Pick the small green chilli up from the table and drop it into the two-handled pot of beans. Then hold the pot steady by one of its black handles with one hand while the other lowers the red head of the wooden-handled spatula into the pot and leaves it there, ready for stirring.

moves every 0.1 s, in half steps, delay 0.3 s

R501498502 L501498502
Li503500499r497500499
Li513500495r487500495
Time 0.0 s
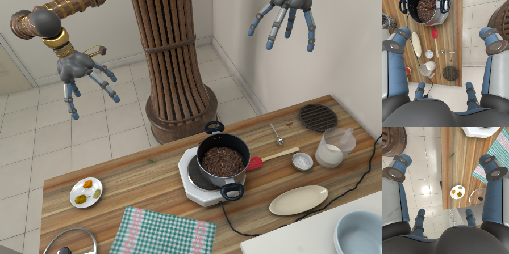C551 R397660418520597488455499411196t500390679i609500679m500609679r391500679e316626499 L569634450482594472417500555196t500610679i610500679m500390679r390500679e613589568

Li523500489r477500489
Li529500483r471500483
Li522500484r478500484
Li512500491r488500491
Li505500496r495500496
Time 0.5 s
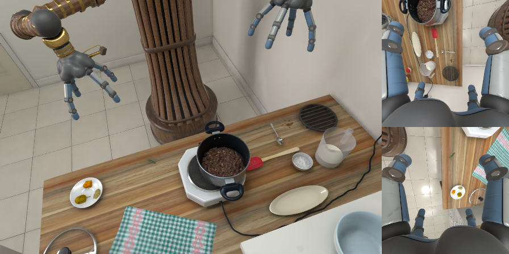C551 R397660418520597488455499411196t500390679i609500679m500609679r391500679e316626499 L569634450482594472417500555196t500610679i638500665m500390679r362500665e613589568

Li505500496r495500496
hold
Ri503500499r497500499
Ri513500494r487500494
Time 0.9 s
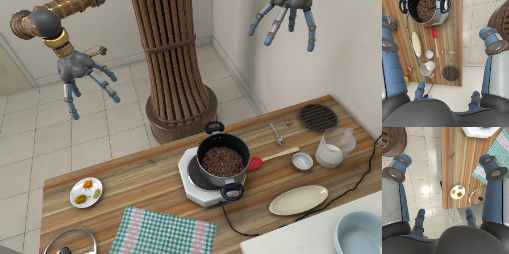C551 R397660418520597488455499411196t500390679i609500679m500609679r391500679e316626499 L569634450482594472417500555196t500610679i645500659m500390679r355500659e613589568

Ri523500489r477500489
Ri526500486r474500486
Ri521500486r479500486
Ri513500489r487500489
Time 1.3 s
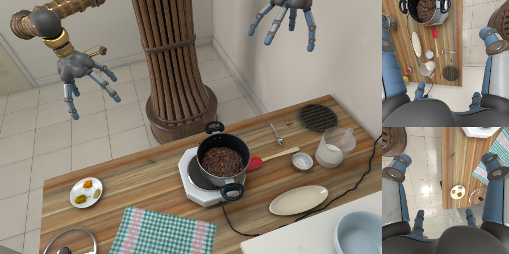C551 R397660418520597488455499411196t500390679i622500674m500609679r378500674e316626499 L569634450482594472417500555196t500610679i646500658m500390679r354500658e613589568

Ri505500495r495500495
Ri507500494r493500494
hold
R499502504i505500496r495500496 L499502504
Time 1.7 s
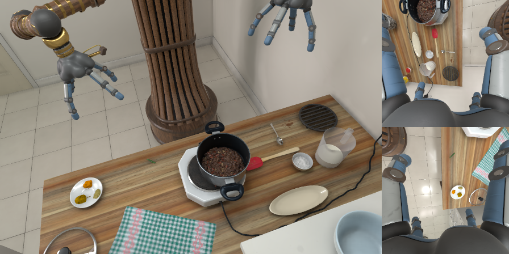C551 R397660418520597488455499411196t500390679i639500663m500609679r361500663e316626499 L569634450482594472417500555196t500610679i646500658m500390679r354500658e613589568

R499510504i503500497r497500497e504514495 L499512504e498516493
R501524502e506526493 L501524502e498530493
R502536501i501500499r499500499e506538493 L501536502e498540493
R501544502e504544495 L501544502e500546494
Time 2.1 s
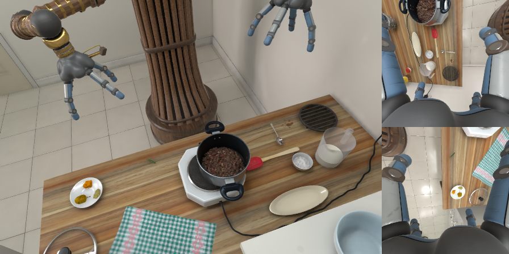C551 R397662418520597488455499411196t500390679i645500658m500609679r355500658e316627499 L569636450482594472417500555196t500610679i646500658m500390679r354500658e613590568

R501546502e503546497 L501548502e500550494
R499544502e504546495 L499544504e500548494
R499536504e504542495 L499538504e498542493
R501534504e504538495 L501536502e498540493
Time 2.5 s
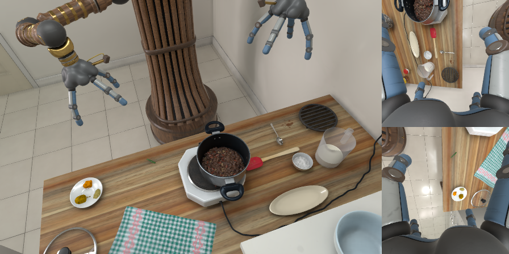C551 R397671418520597489455499411196t500390679i646500657m500609679r354500657e316636499 L569645450482594472417500555196t500610679i646500658m500390679r354500658e613599568

R501536502e504538495 L501536502e498542493
R501538502e506540495 L499538502e498544493
R501536502e506540495 L499536502e498542493
R499534502e506538495 L501536502e498540493
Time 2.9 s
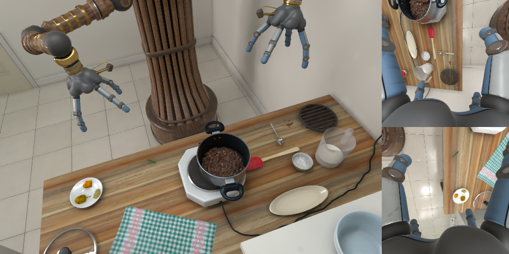C551 R397680418520597488455499411196t500390679i646500658m500609679r354500658e316645499 L569654450482594472417500555196t500610679i646500658m500390679r354500658e613608568

R499534502e504538495 L501536504e498540493
R501534502e504538495 L501534504e498540493
R501534502e504538495 L499534502e498540493
R501534502e504536495 L499534502e498540493
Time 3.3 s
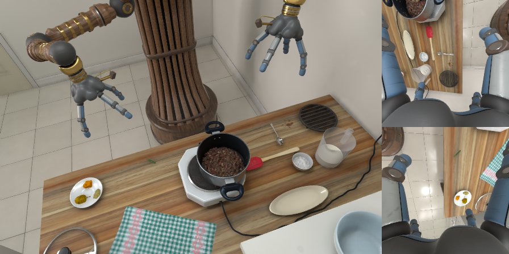C551 R397690418520597488455499411196t500390679i646500658m500609679r354500658e316654499 L569664450482594472417500555196t500610679i646500658m500390679r354500658e613617568

R499536502e504538495 L501536502e498540493
R499532502e504536495 L501532502e497538495
R501522502e506530493 L501522502e495532494
R501508502 L499508504e496518493
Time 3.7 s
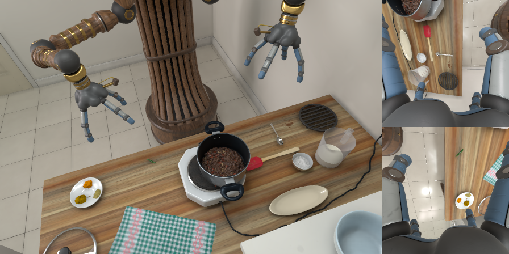C551 R397698418520597488455499411196t500390679i646500658m500609679r354500658e316662499 L569672450482594472417500555196t500610679i646500658m500390679r354500658e613625568

hold
hold
L501502502
hold
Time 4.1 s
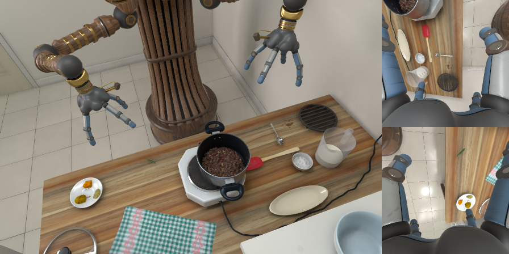C551 R397700418520597488455498411196t500390679i646500658m500609679r354500658e316666499 L569673450482594472417500555196t500610679i646500658m500390679r354500658e612629568

Rt500502500m500499500 L502502501t500498500m500502500
R509506498499502502500t500508500m500493500 L502512492499504498500t500492500m500507500
R519516493499504502500t500512500m500488500 L504526480498508493500t500488500m500512500
R529526488499506504500t500511500m500489500 L507540469498512491500t500489500m500512500
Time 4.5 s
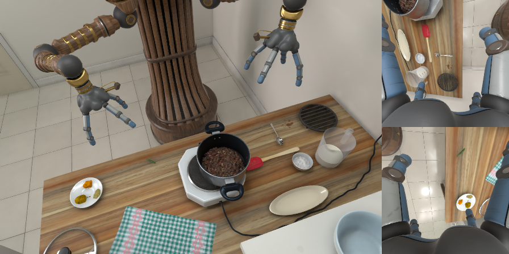C551 R397700418520597488455498411196t500392679i646500658m500608679r354500658e316666499 L569674450482594472417501556196t500608679i646500658m500392679r354500658e613629568

R536532484497508503500t500508500m500489500 L509550461499514489500t500492500m500511500
R541534481497510503500t500505500m500489500 L509556457498516487500t500495500m500511500e483522458
R541536483498510506500t500505500m500489500 L509556455496518486500t500495500m500511500e481520457
R541534483498510506500t500506500m500489500 L509556455496518486500t500494500m500511500
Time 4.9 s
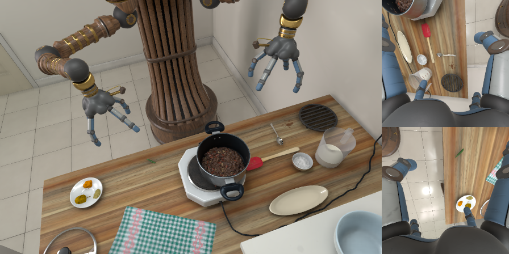C551 R404707414517598487451497413168t500406679i646500658m500593679r354500658e320667495 L571684442486595473423506564168t500594679i646500658m500407679r354500658e611633561

R541534481496510505500t500507500m500489500 L509558455496516484500t500493500m500511500
R543536481496508505500t500508500m500489500e539506468 L509558455496516484500t500492500m500511500
R543536481496508505500t500508500m500489500e538506470 L509558455496518486500t500492500m500512500
R541534481496510505500t500508500m500489500e538508471 L509558455496518486500t500492500m500512500
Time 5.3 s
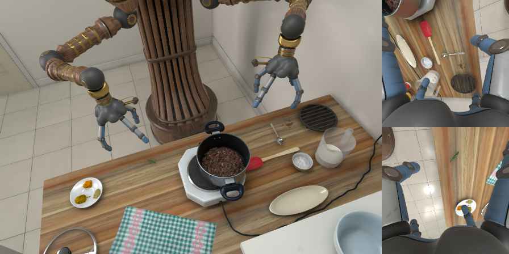C551 R412714410512598485445494417149t500412679i646500658m500581679r354500658e327669488 L573696432492596473433514572149t500588679i646500658m500419679r354500658e607639552

R541536481499510504500t500508500m500488500e545510467 L509558455496516486500t500492500m500512500
R539536482499508504500t500508500m500488500 L510558453496516484500t500492500m500512500
R536534485499506504500t500508500m500488500 L510558453496516484500t500492500m500512500e468530453
R529532488501506504500t500509500m500487500 L507558454496518486500t500491500m500512500e469530457
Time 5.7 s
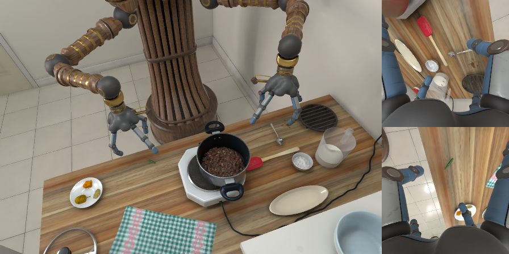C551 R421722405507598483439491421125t500423679i646500658m500567679r354500658e336670482 L575709422498596472445522581124t500577679i646500658m500434679r354500658e602645543

R524532490503504503500t500511500m500487500 L509556457496518486500t500489500m500513500e468534459
R519532493506502502500t500512500m500487496 L510556459498516487500t500488500m500513496e466538461
R514530494508502502500t500512500m500487491 L509554461499514489500t500488500m500513491e461536455
R514530496510500501500t500513500m500489489 L505550468504510495500t500487500m500511489
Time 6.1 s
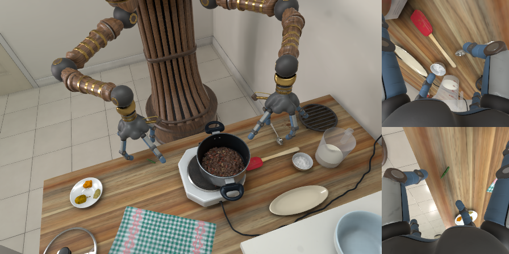C551 R428731401503599485436490424094t500437679i646500658m500550679r354500658e343673477 L578724410504596471461529588094t500563679i646500658m500450679r354500658e596652534

R512530495510500501500t500513498m500489488 L505546474507506498500t500487498m500511488
R514530496508500502500t500513492m500489492 L506544481511504499500t500487492m500511492
R514528496508500502500t500512488m500489495 L504540487512504501500t500488488m500509496
R512526495508500500500t500511487 L501536490512502503500t500489487m500503499
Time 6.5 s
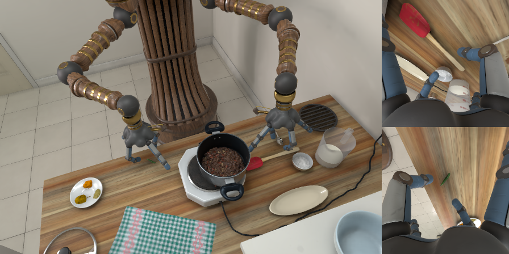C551 R431738400502600492436495424065t500451679i646500658m500536667r354500658e350675474 L579734403505596474468527591065t500549679i646500658m500464667r354500658e588659526

R509522497508500502500t500512491m500494499 L502530492512500501500t500488491m500502499
R507516498506500502500t500509496m500497500 L501524496510500501500t500491496m500501500
R504510499t500506499 L501514496t500497501m500503499
Rt500504500 L502504501502500501500t500502502i497500503m500510495r503500503
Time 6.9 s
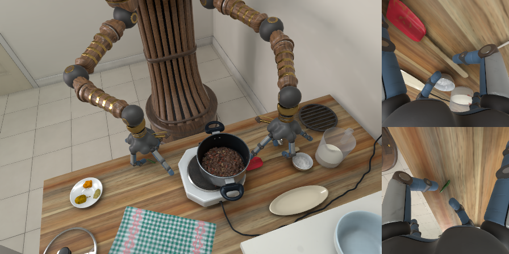C551 R433744399500600499436499423038t500467664i646500658m500525662r354500658e356678471 L580743400503599484470516594041t500532664i646500658m500472663r354500658e576665517

Rt500504500 L501500504t500506501i500500499m500501500r500500499
R501498502t500495500i498500501m500495497r502500501 Lt500500498i501500499m500498501r499500499
Rt500502500i500500499m500500501r500500499 Lt500495498i502500498r498500498
Rt500502500i501500499m500501501r499500499
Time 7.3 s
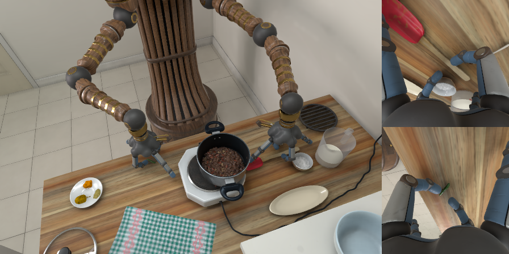C551 R434746399500600500436500424029t500475663i646500658m500524662r354500658e357679471 L580745400502599486470513594036t500532665i644500659m500477661r356500659e572667514

hold
L498496506
R501496504
L500496506
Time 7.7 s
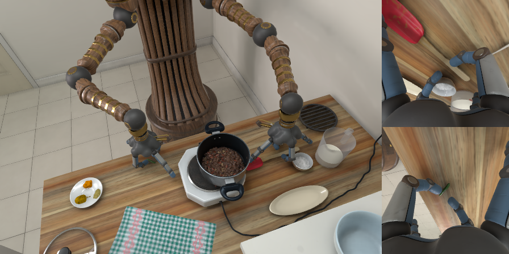C551 R434746399500600500436500424028t500476663i646500657m500523663r354500657e357679471 L580745400502599486470514594033t500527663i646500657m500474662r354500657e572667514

hold
hold
hold
R501500504 L500502506
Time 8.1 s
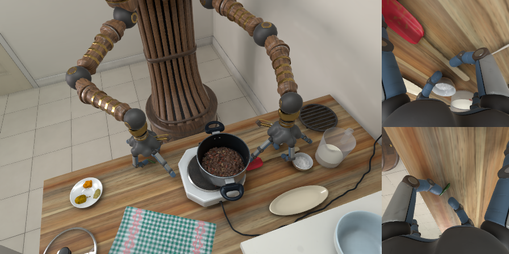C551 R434746399500600500436500424028t500476663i646500657m500524663r354500657e357679471 L580745400502599486470514594033t500527663i646500657m500474662r354500657e573666514

R501506504502502501500 L500506506
R501508502e512500495 L502508507
R501510502 L502508507
R501508504 L502508507
R501508504 L501508504
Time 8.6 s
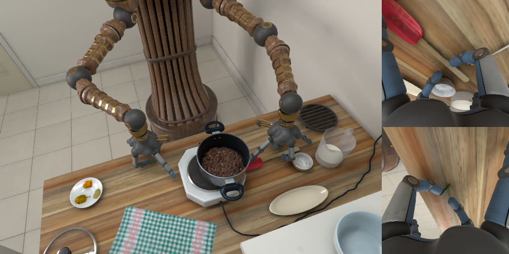C551 R434747399500600501435500424028t500476663i646500657m500524663r354500657e358679471 L580746400502599486470514594033t500526663i646500657m500474662r354500657e573667515

R499508502 L499510504
R500510500 L499510504
R501510502 L499508504499500498500
R501508502 L499508504
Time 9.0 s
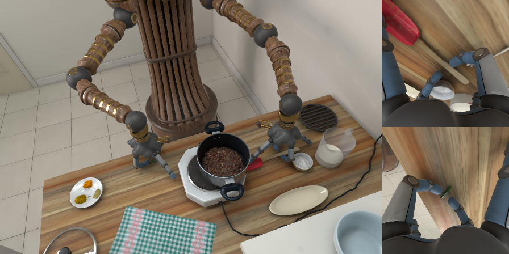C551 R434750399500600501435500424028t500476663i646500657m500524663r354500657e358680471 L580749401502599486470514594033t500526663i646500657m500474662r354500657e573669515

R499508502 L501508504500500500500
R499508502 L501510504e479506487
R499496502 L499498504t500501501e484506491
R501496502
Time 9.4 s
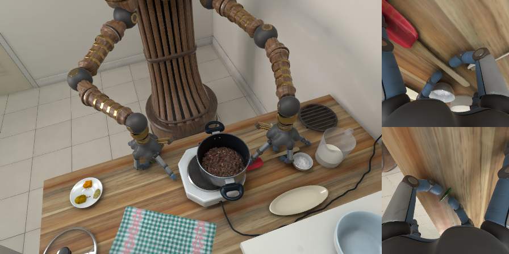C551 R434752399500600500435500424027t500476662i646500657m500523662r354500657e358682471 L580751401503599486470514594032t500525662i646500657m500474662r354500657e573670515

hold
hold
hold
Lt500501501
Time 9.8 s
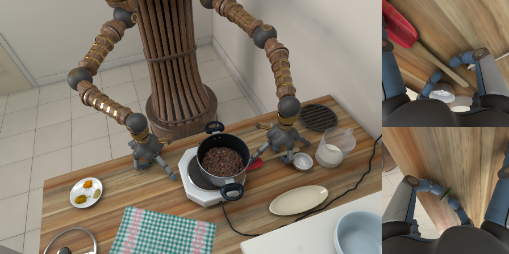C551 R434751399500600501435500424028t500476663i646500657m500523663r354500657e358681471 L580751401503599486470514594033t500526662i646500657m500474662r354500657e573670515

R499498502t500505500m500495500
hold
R499500502t500505500m500495500 L501498504t500502501
Rt500505500m500495500
R501500502t500505500m500495500
Rt500505500m500495500 Lt500501501
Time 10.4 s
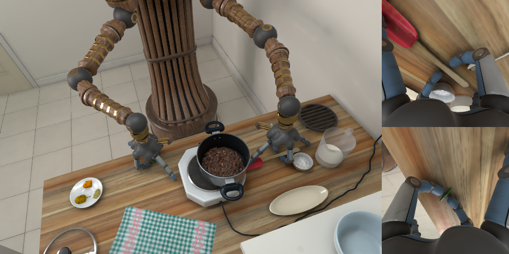C551 R434752399500600501435500424017t500482663i646500657m500518663r354500657e358681471 L580751401503599486470514594033t500527663i646500657m500474662r354500657e573670515

Rt500505500m500495500
Rt500505500m500496500
Rt500504500m500496500
Rt500500499i499500501m500499499r501500501
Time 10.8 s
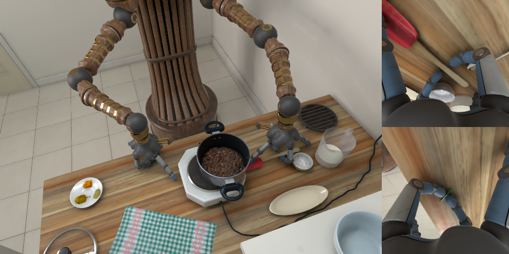C551 R434752399500600501435500424005t500488662i646500657m500513662r354500657e358682471 L580751401503599486470514594034t500527663i646500657m500474662r354500657e573670515

Rt500501497i494500505m500496496r506500505
Ri493500506r507500506
Rt500503498i492500506m500496497r508500506
Rt500503499i492500506m500497499r508500506
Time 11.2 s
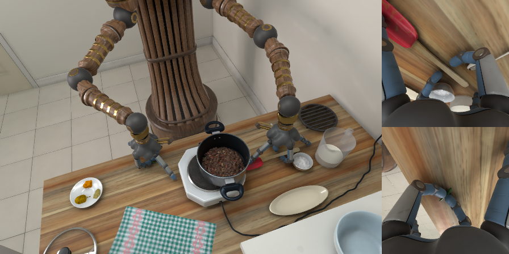C551 R434752399500600501435500424003t500489662i645500659m500511662r355500659e358682471 L580751401503599486470514594034t500527663i646500657m500474662r354500657e573670515

Ri492500506r508500506 Lt500500501
Ri492500506r508500505
Ri492500505m500496498r508500505
R497498503i492500505r508500505 L499502502t500495500m500504501
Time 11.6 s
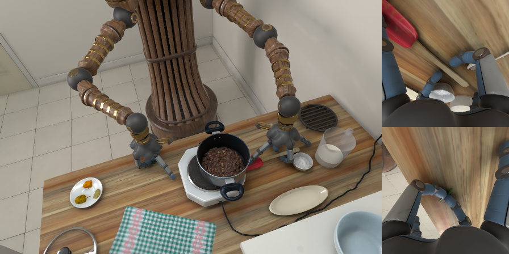C551 R434751399500600500435500424002t500490662i637500664m500511662r365500666e358682471 L580751401503599486470514594034t500527663i646500657m500474662r354500657e573670515

R491492503i492500505r507500504 L499504502
R486482504i492500505r506500504 L499504502t500495500m500505500
R485472502499500502500i492500505r504500502 Lt500496501m500506500
R492460498496496501500i493500504 L501502504t500496501m500505500
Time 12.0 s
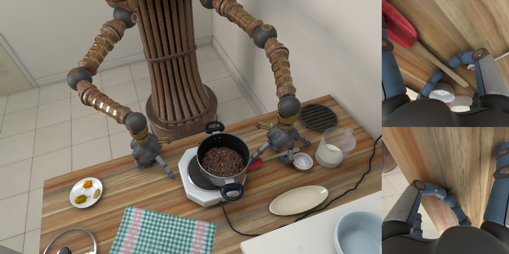C551 R433750400501600500435500424001t500490662i631500668m500511662r376500673e357681472 L580751401503599486470514594025t500521662i646500657m500477663r354500657e573670515

R504448495492490498500i494500504 Lt500496501m500505500
R517436491488484497500e504470493 Lt500496501m500506500
R530424482484478497500e509464492 Lt500496501m500506500
R540416476480474496500e511464493 Lt500500499i499500501m500503498
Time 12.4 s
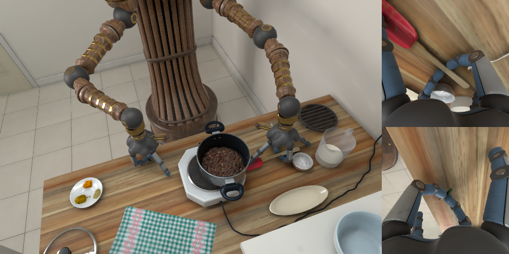C551 R432741398502600496439498421001t500490662i623500674m500511662r379500674e354678472 L580751401503599486470514594013t500515662i647500657m500483664r354500657e573670515

R547414476479472494500e513462491 Lt500498497i495500504m500507493r504500504
R546414478479474494500e510466495 Lt500495495i493500506m500511490r507500506
R544414478477474493500e512470493 Lt500494496i493500506r507500506
R550422479478472496500e515474490 Lt500494496i492500506r508500506
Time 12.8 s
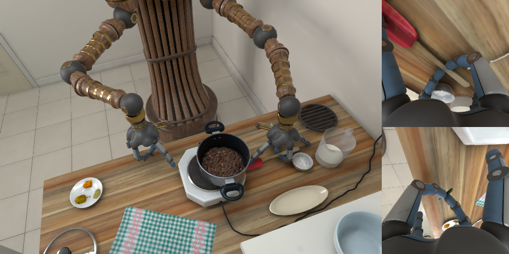C551 R440725393507598483454488412001t500490662i621500675m500511662r379500674e355669471 L580751401503599486470514594010t500515662i646500657m500485663r354500658e573670515

R560434482480472498500e529480488 Li492500506m500509494r508500506
R573450486479474500500e540482485 Li492500506r508500506
R584464491480474503500e547484483 Li492500506r508500506
R593476496482474503500e558490482
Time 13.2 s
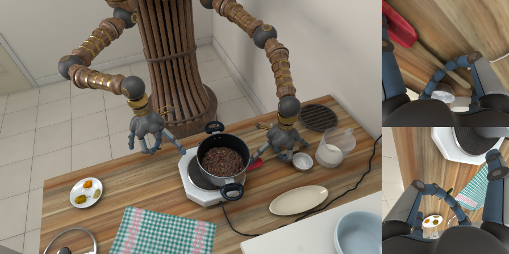C551 R454707387516594469475473407001t500490662i621500675m500511662r379500674e358662469 L580751401503599486470514594008t500514661i643500660m500486661r362500664e573670515

R597484497482474505500e564490479 Lt500494496i492500506r508500506
R600490500481474507500e568494482 Li492500506r508500505
R602484501481474507500e572488484
R598490500483474508500e573494486 L501502504
